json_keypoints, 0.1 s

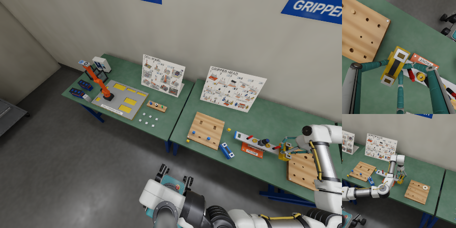R 575 -571 133, -1 -3 -100, 4 100 -3, 31, tips 0 -39 198, 12 9 196, -6 10 196. Base. Camera 112 15 973, 43 20 -88, 41 -91 -1
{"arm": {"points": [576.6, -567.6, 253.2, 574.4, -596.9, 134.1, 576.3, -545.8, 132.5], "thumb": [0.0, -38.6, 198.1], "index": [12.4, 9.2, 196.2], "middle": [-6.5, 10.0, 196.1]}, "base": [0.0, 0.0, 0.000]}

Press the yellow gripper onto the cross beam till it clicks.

{"arm": {"points": [576.3, -567.3, 241.6, 573.9, -589.3, 122.2, 575.2, -553.0, 121.0], "thumb": [0.0, 7.0, 183.1], "index": [3.3, -18.4, 187.2], "middle": [-0.7, -21.7, 186.6]}, "base": [-0.1, -0.1, 0.000]}
